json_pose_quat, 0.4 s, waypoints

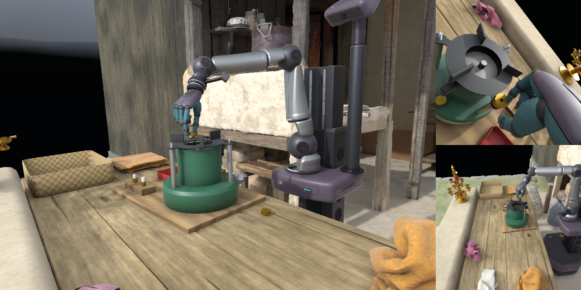R 521 -120 212, 0 -1 -100, 95 33 0, 12, tips 14 29 124, 15 68 125, 7 43 74, -9 40 66, -21 39 60. Base. Camera 1095 676 347, -64 -74 -19, -75 66 -4
{"arm": {"position": [0.521, -0.120, 0.212], "rotation": [0.002, 0.580, 0.815, -0.001], "gripper": 0.012, "thumb": [0.014, 0.029, 0.124], "index": [0.015, 0.068, 0.125], "middle": [0.007, 0.043, 0.074], "ring": [-0.009, 0.040, 0.066], "little": [-0.021, 0.039, 0.060]}, "base": [0.000, 0.000, 0.000]}

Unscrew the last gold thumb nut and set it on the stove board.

{"arm": {"position": [0.525, -0.104, 0.211], "rotation": [0.001, 0.580, 0.815, -0.002], "gripper": 0.013, "thumb": [0.015, 0.027, 0.124], "index": [0.015, 0.066, 0.126], "ring": [-0.009, 0.041, 0.066]}}
